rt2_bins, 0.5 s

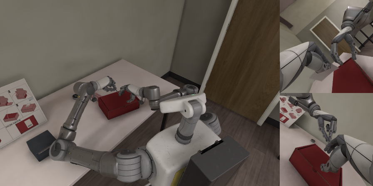R 586 -8 923, 41 23 -88, 81 35 47, 50, tips 13 18 134, 25 83 136, 7 83 136, -12 84 132. L 645 39 974, 19 -64 -74, -1 76 -65, 0, tips 17 -42 134, 19 -54 135, 7 -48 70, -11 -46 62. Base. Camera -258 470 1748, 64 -45 -62, -52 -85 9

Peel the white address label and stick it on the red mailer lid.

0 128 128 128 128 128 128 134 128 128 128 128 128 128 128 128 128 128 128 128 135 86 127 126 130 129 255 128 128 128 128 128 128 128 128 128 128 128 128 128 128 128
